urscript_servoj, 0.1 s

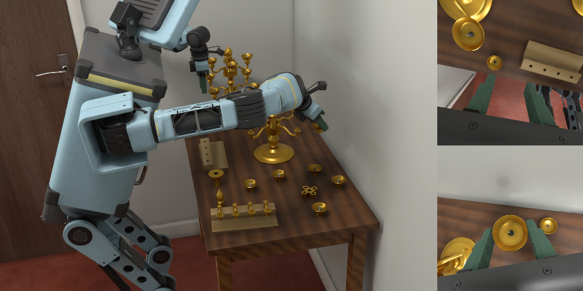R joints 119 6 -108 66 -103 49 -131, 685 27 213, 53 23 -82, 36 -93 -3, 49. L joints 117 91 -90 129 92 -92 38, 338 419 232, 0 0 -100, 0 -100 0, 45. Torso joints 432. Base. Camera 179 -1474 1055, 9 86 -50, 99 -15 -8
servoj([2.0822, 0.1064, -1.8823, 1.1513, -1.7950, 0.8566, -2.2861]) # right
rq_move(142) # right
servoj([2.0359, 1.5942, -1.5684, 2.2594, 1.6067, -1.6114, 0.6623]) # left
rq_move(152) # left
set_torso([0.432])
set_base([0.000, 0.000, 0.0000])

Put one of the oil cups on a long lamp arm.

servoj([2.0726, 0.0116, -1.8405, 1.1000, -1.7471, 0.8586, -2.3889]) # right
rq_move(165) # right
